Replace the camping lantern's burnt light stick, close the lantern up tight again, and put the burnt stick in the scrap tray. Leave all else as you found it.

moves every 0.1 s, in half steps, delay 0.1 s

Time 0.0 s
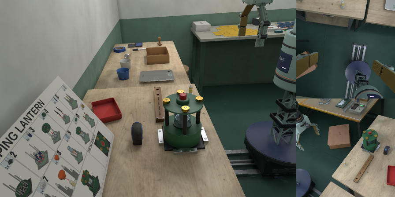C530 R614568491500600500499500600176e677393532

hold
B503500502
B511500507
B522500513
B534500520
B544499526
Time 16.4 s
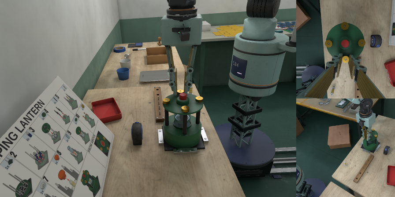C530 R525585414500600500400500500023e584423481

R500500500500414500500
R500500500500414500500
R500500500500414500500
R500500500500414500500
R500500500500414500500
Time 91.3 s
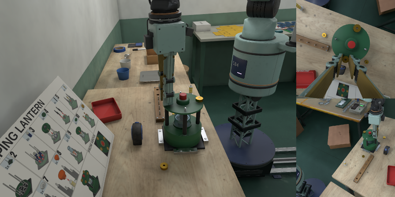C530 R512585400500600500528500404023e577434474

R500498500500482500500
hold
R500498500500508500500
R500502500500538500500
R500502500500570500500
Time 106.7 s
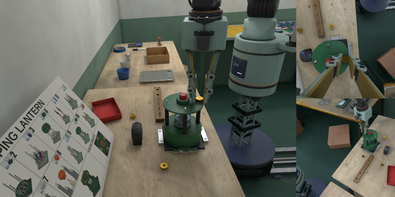C530 R539585401500600500599500483023e592424474

R500500500500414500500
R500500500500414500500
R500500500500414500500
R500500500500414500500
R500500500500414500500
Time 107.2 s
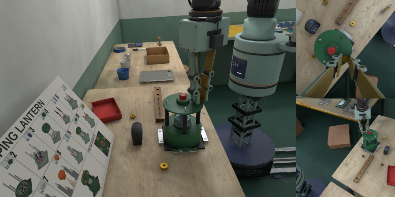C530 R539585401500600500578500562023e592424474

R500500500500414500500
R500500500500414500500
R500500500500414500500
R500500500500412500500
R500500500500414500500
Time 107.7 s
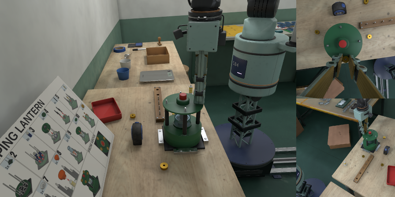C530 R539585401500600500512500599023e592424474

R500500500500414500500
R500500500500414500500
R500500500500414500500
R500500500500414500500
R500500500500414500500
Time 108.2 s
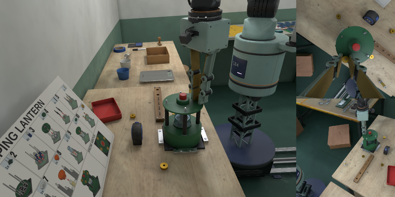C530 R539585401500600500439500579023e592424473

R500500500500414500500
R500500500500414500500
R500500500500414500500
R500500500500414500500
R500500500500414500500
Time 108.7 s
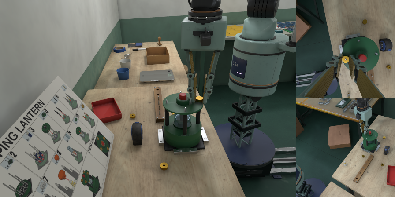C530 R539585400500600500401500514023e592424473

R500500500500414500500
R500500500500414500500
R500500500500414500500
R500500500500414500500
R500500500500414500500
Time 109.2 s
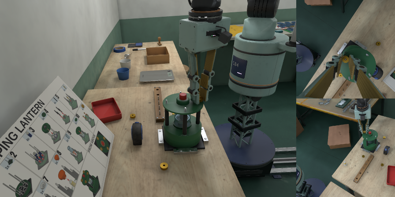C530 R539585400500600500419500441023e592424473

R500500500500414500500
R500500500500414500500
R500500500500414500500
R500500500500422500510
R500500500500450500508
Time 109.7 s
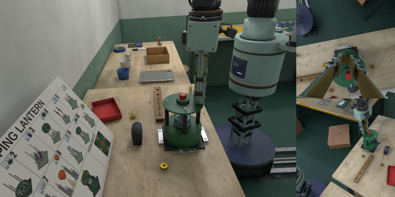C530 R539585401500600500483500401023e592424473

hold
hold
R500500500500510500500
R500500500500538500500
R500500500500568500500
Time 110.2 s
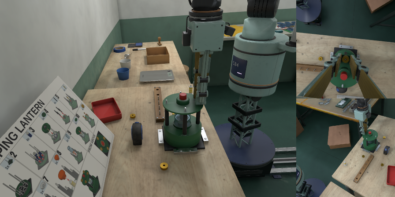C530 R539585401500600500493500400031e592424473

R500500500500584500500
R500500500500586500500
R500500500500586500500
R500500500500584500500
R500500500500584500500
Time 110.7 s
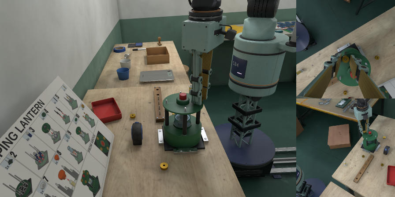C530 R539585401500600500428500431031e592424473

R500500500500586500500
R500500500500586500500
R500500500500586500500
R500500500500584500500
R500500500500584500500
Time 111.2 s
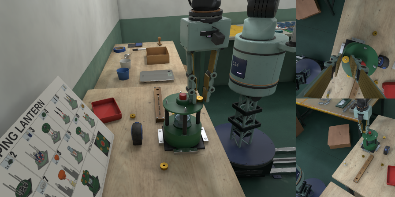C530 R539585401500600500400500501031e592424473

R500500500500584500500
R500500500500586500500
R500500500500586500500
R500500500500586500500
R500500500500584500500
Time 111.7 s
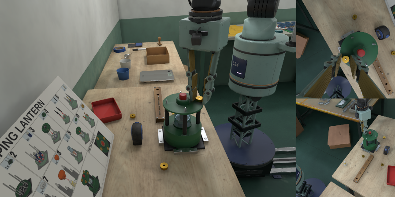C530 R539585401500600500428500570031e592424473

R500500500500584500500
R500500500500584500500
R500500500500584500500
R500500500500586500500
R500500500500586500500
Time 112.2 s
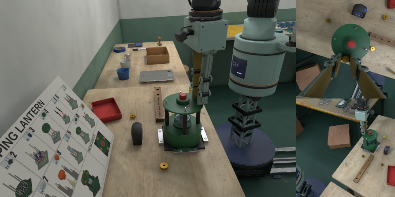C530 R539585401500600500488500599031e592424473

R500500500500584500500
R500500500500584500500
R500500500500586500500
R500500500500586500500
R500500500500584500500
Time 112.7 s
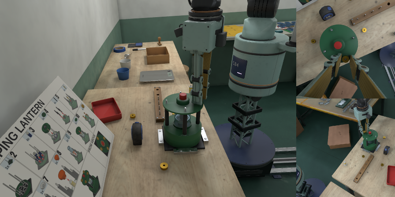C530 R539585401500600500567500574031e592424473

R500500500500584500500
R500500500500584500500
R500500500500586500500
R500500500500572500469
R500500500500540500500
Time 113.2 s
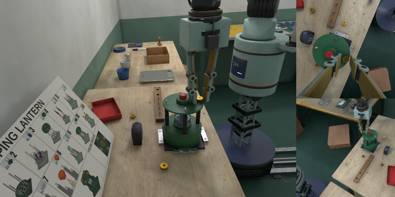C530 R539585401500600500600500508031e592424473

hold
hold
R500500500500500500500
hold
hold
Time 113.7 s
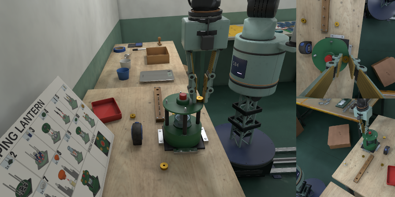C530 R539585401500600500600500497023e592424473

hold
R500500500500464500500
R500500500500430500500
R500500500500414500500
R500500500500414500500
R500500500500414500500
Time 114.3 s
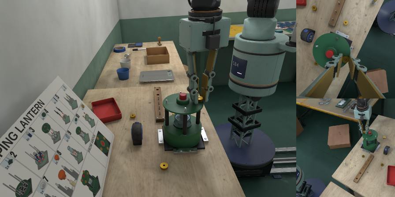C530 R539585401500600500590500543023e592424473

R500498500500414500500
R500498500500414500500
R500498500500414500500
R500498500500414500500
R500498500500414500500
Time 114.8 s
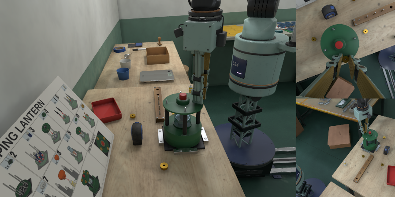C530 R539585401500600500535499594023e592424473

R500498500498414499500
R500498500498414499500
R500498500500414500500
R500498500500414500500
R500498500500414500500
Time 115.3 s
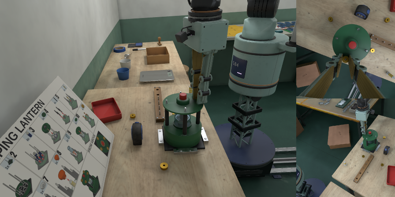C530 R539585400500600500459500591023e592424473

R500498500500414500500
R500498500500414500500
R500498500500414500500
R500498500500414500500
R500498500500414500500
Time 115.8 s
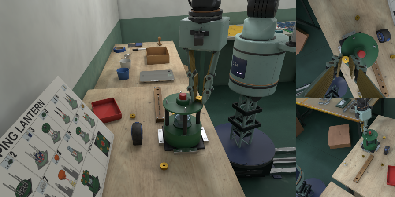C530 R539585401500600501407500537023e592424473

R500498500500414500500
R500498500500414500500
R500498500500414500500
R500498500500414500500
R500498500500414500500
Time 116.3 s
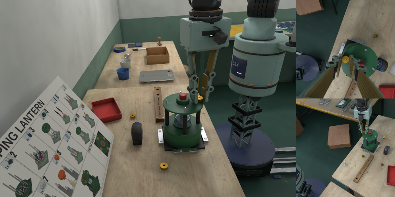C530 R539585401500600500408500462023e592424473

R500498500500414500500
R500498500500414500500
R498498499500414500500
R498498499500414500500
R500498500500414500500
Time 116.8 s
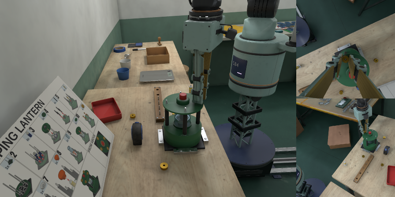C530 R539585401500600500454500411023e592424473

R500498500500414500500
R500498500500422500510
R500498500500452500508
R500498500500482500500
hold
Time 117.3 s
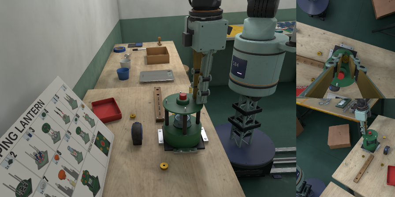C530 R539584400500600500520500402032e592423474

R500502500500508500500
R500502500500538500500
R500500500500568500500
R500500500500584500500
R500500500500586500500
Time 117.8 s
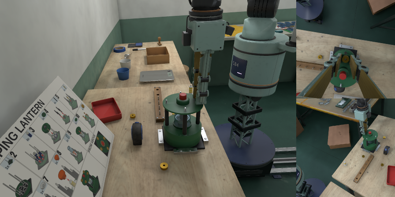C530 R539585400500600500496500400031e592424474

R500500500500586500500
R500500500500584500500
R500500500500584500500
R500500500500586500500
R500500500500586500500
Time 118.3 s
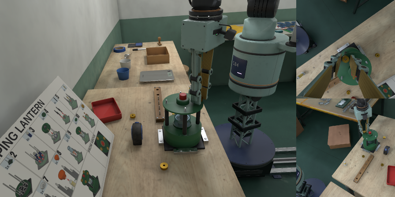C530 R539585400500600500428500431031e592424474

R500500500500584500500
R500500500500584500500
R500500500500586500500
R500500500500586500500
R500500500500586500500
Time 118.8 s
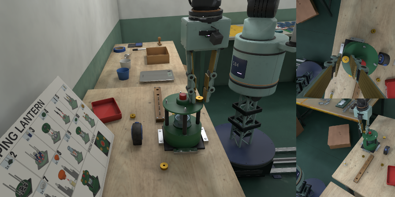C530 R539585400500600500400500508031e592424473

R500500500500584500500
R500500500500584500500
R500500500500584500500
R500500500500586500500
R500500500500586500500
